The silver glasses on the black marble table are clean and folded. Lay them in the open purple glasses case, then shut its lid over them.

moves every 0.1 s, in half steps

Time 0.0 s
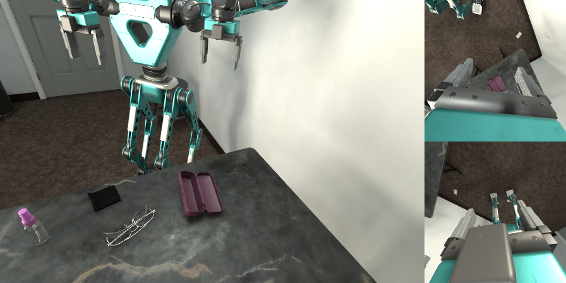C537 R412565428500600500406500534094e356521474 L511565437500600500594500467094e557518494

hold
L499522496
L496554488496502499497
L494582481494504498500
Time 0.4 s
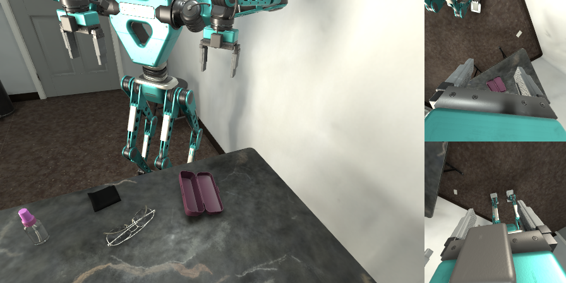C537 R412565428500600500406500534094e356521474 L510570436500600499594499466091e557519493

L493596478494506498492
L492602474492508499500
L490604473490508499485
L487600466486510497500
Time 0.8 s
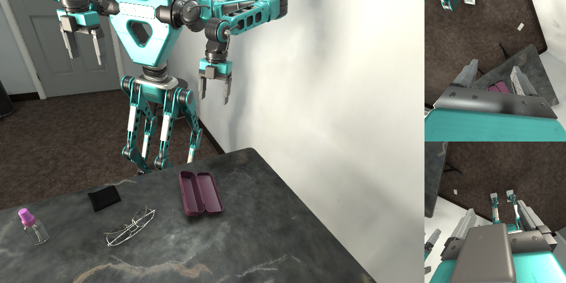C537 R412565428500600500406500534094e356521474 L508596429502600492592495460070e557525487

L483594453482514498478
L472574437480516497500
L461546418477518498483
L454524403479516499500
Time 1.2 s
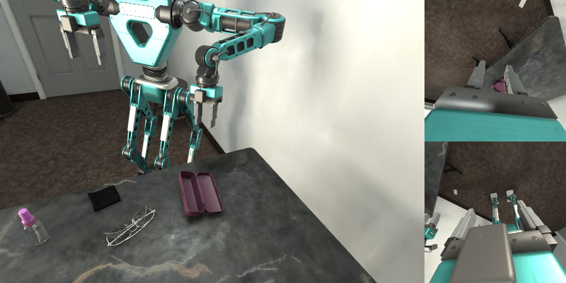C537 R412565428500600500406500534094e356521474 L501610414501597477586487450042e556541476

L452508398482514498500
L449498399484512498500
L449492401485510501500
L450488401487510502500e437552439
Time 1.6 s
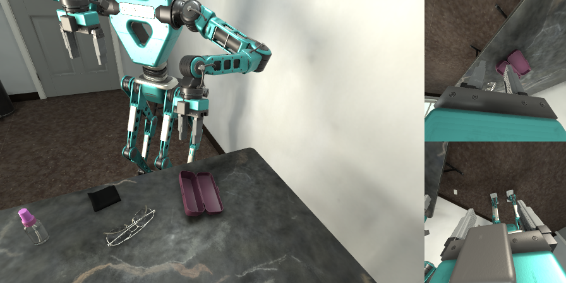C537 R412565428500600500406500534094e356521474 L491610395499594467582482445042e545564463

L450484401487510500500
L449480401487510500500
L450478403489508502500
L450476403489508502500
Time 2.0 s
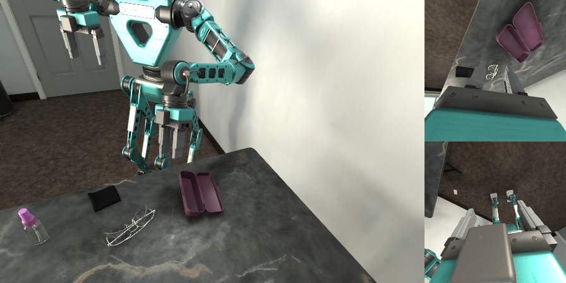C537 R412565428500600500406500534094e356521474 L480607373496591459578477441042e529571450

L450476403489508502500
L449476401489510502500
L450480401487510502500
L454488409486510503500
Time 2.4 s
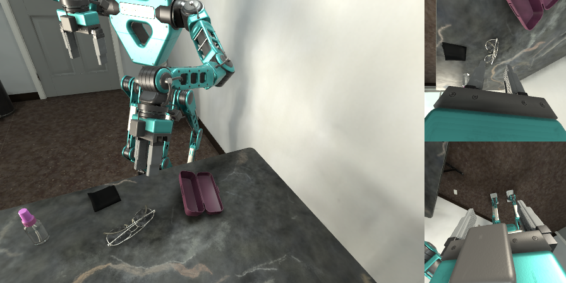C537 R412565428500600500406500534094e356521474 L468603352492588453573473438042e511569439

L463496421486510503500
L475502440488508504500
L486508463490506503500
L494506481493504502500
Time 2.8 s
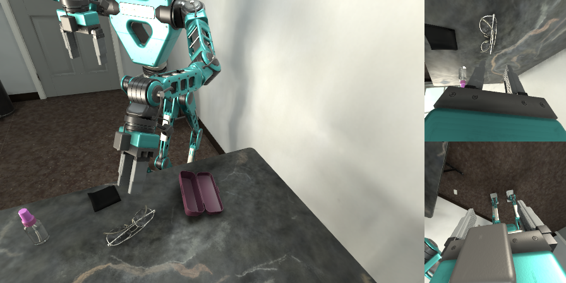C537 R412565428500600500406500534094e356521474 L462604338486583446570469435042e499567435

hold
L501500498
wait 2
R500506500 L502506501
R500518500e500518500 L502518501e504514499
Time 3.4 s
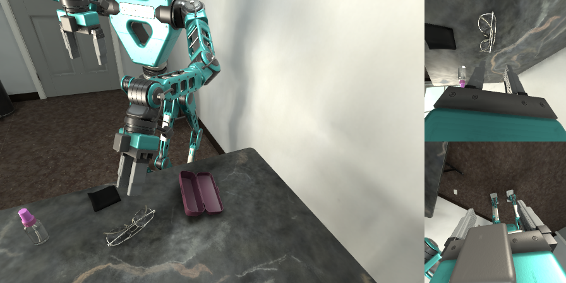C537 R412565428500600500406500534094e356521474 L462604338486582445569469435042e499567435

R500534500e500536500 L500536500e503532499
R500548500e500544500 L501548498e500544500
R500552500e498546499 L501552498e499546502
R500546500e498544499 L500546500e500544500
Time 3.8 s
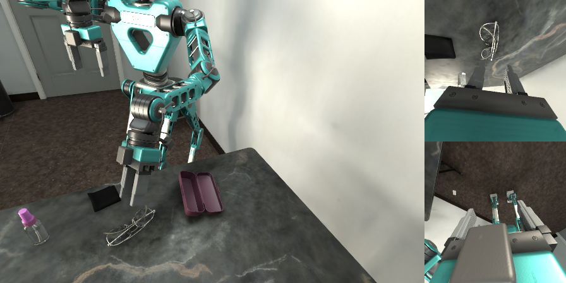C537 R412575428500600500406500534094e355530474 L462614337486582445570469435042e499576435

R500542500e500542500 L499542502e500542500
R500534500e502538501 L500534500e500538500
R500518500e502526501 L500518500e503528499
L500504500
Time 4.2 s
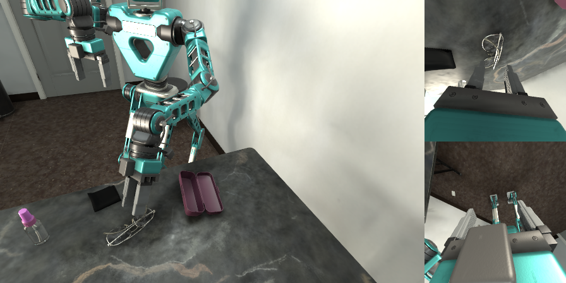C537 R412582428500600500406500534094e356538474 L462622337486582445570469435042e499584435

hold
hold
L500502500
L500502500500500500474
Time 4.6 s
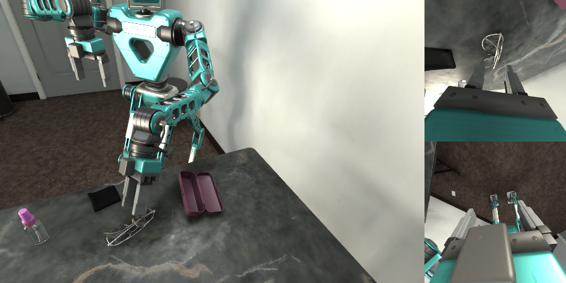C537 R412582428500600500406500534094e356538474 L462621337486582445570469435042e499584435

L499510491
L495526477
L492534474
L493530478500502500500
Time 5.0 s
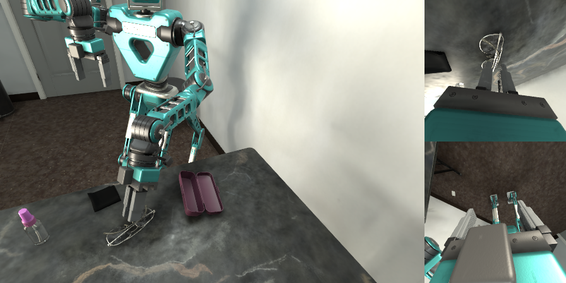C537 R412582428500600500406500534094e356538474 L461626334486583445569469435016e493583433

L495522485
L497512490
L499508496
hold
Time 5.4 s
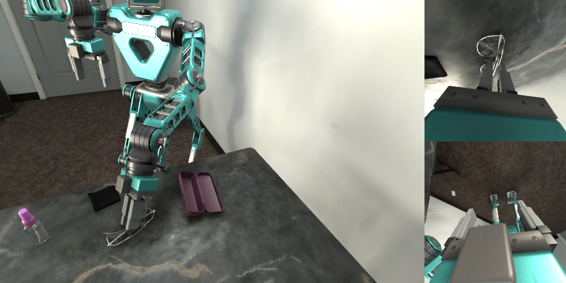C537 R412582428500600500406500534094e356538474 L460630331485583445569469435016e488581432

hold
L500500500500500500497
L500500500500500500496
hold
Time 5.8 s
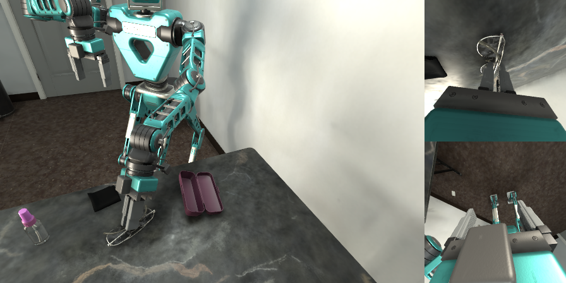C537 R412582428500600500406500534094e356538474 L460630331485582445569469435012e488581432

L500500500500500500497
L500500500
L500500500500500500497
hold
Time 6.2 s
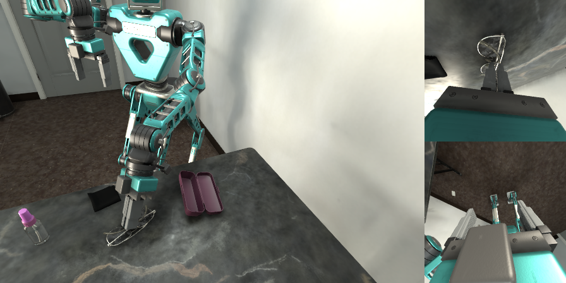C537 R412582428500600500406500534094e356538474 L460630331485582445569469435007e488581432

hold
hold
L501494503500504500500
L504486506500510500500
L506482513500520500500
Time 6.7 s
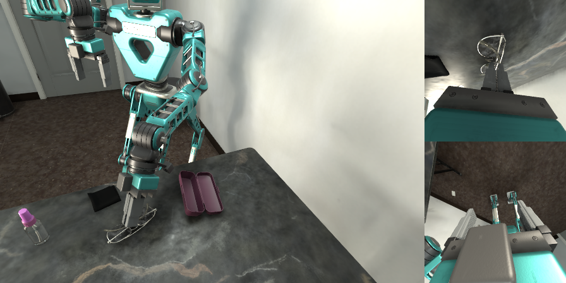C537 R412582428500600500406500534094e356538474 L461628332482582446565469431007e490581432

L510486520500530500500
L511494523500536500500
L511500523502538501500
L511504523502538501500
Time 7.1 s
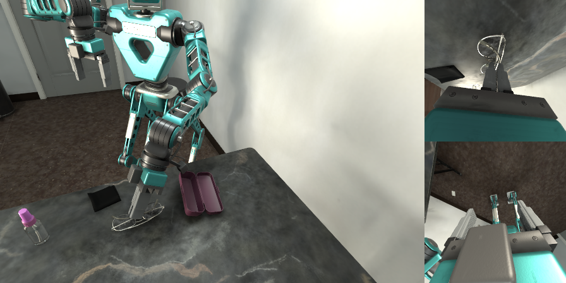C537 R412582428500600500406500534094e356538474 L463627337470583452547469417007e498584434

L513508524499536502500
L510514520499530502500
L507516511500518500509
L502512505500508500500
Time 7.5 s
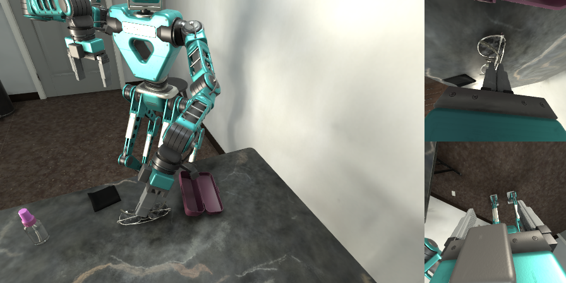C537 R412582428500600500406500534094e356538474 L465629341460582460528469409007e501585435

hold
hold
hold
hold
L505496504503492486500
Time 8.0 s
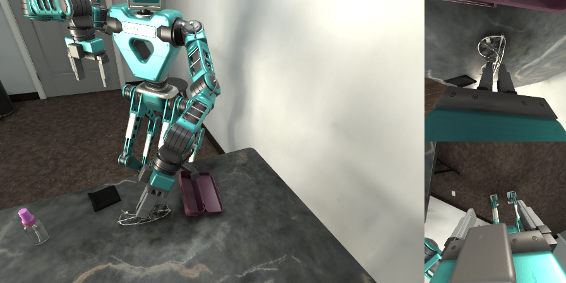C537 R412582428500600500406500534094e356538474 L465630341461583460528469409016e501585435

L512494507505484474500
L516492508504480472500
L517496506504480472500
L515498505504480470500
